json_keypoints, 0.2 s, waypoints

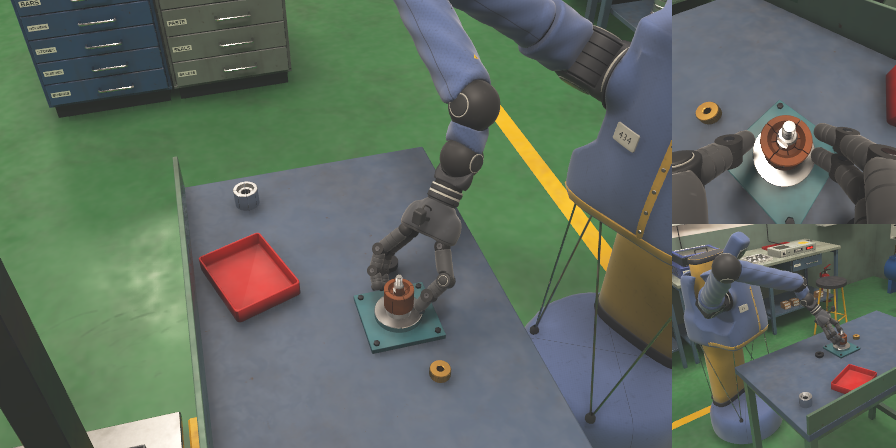R 786 -30 933, 64 18 -75, 27 -96 0, 66, tips 0 -45 176, 15 43 178, -15 43 178. Base. Camera 1359 667 1886, -40 -64 -66, -82 57 -5
{"arm": {"points": [708.6, -51.6, 1022.3, 774.0, 11.1, 932.8, 797.3, -71.3, 933.0], "thumb": [0.0, -44.9, 176.2], "index": [15.2, 43.2, 177.9], "middle": [-15.2, 43.2, 178.0]}, "base": [0.0, 0.0, 0.000]}

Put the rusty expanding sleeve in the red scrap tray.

{"arm": {"points": [708.5, -51.8, 1022.4, 774.5, 8.6, 932.9, 796.5, -69.1, 933.1], "thumb": [0.0, -40.9, 176.2], "index": [15.2, 39.2, 177.9], "middle": [-15.2, 39.2, 178.0]}}
